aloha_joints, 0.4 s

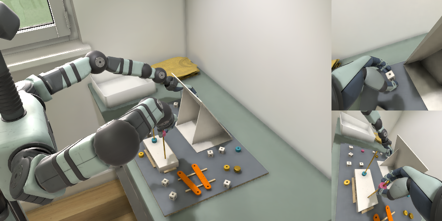R joints 135 36 49 114 24 -12 -40, 476 -54 925, -13 20 -97, 76 65 3, 16, tips 13 26 105, 20 54 105, 5 54 105, -9 35 50. L joints 100 20 17 47 -11 -16 8, 734 234 785, 13 -51 -85, -97 -24 0, 33, tips 13 -16 105, 20 -62 105, 5 -62 105, -8 -33 55. Torso joints 612. Base. Camera 187 -862 1629, 29 76 -58, 91 -40 -7
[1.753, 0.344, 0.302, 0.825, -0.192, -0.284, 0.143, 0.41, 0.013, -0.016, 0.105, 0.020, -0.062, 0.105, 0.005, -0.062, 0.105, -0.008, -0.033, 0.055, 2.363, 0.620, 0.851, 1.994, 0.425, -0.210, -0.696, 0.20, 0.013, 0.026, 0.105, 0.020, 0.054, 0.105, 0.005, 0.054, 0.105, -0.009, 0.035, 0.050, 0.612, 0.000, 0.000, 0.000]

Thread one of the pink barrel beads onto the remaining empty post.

[1.754, 0.344, 0.301, 0.827, -0.192, -0.283, 0.143, 0.42, 0.013, -0.016, 0.105, 0.020, -0.063, 0.105, 0.005, -0.062, 0.105, -0.009, -0.033, 0.055, 2.187, 0.598, 0.775, 2.006, 0.313, -0.035, -0.796, 0.00, 0.014, 0.032, 0.103, 0.019, 0.051, 0.104, 0.005, 0.051, 0.104, -0.009, 0.035, 0.049, 0.612, 0.000, 0.000, 0.000]
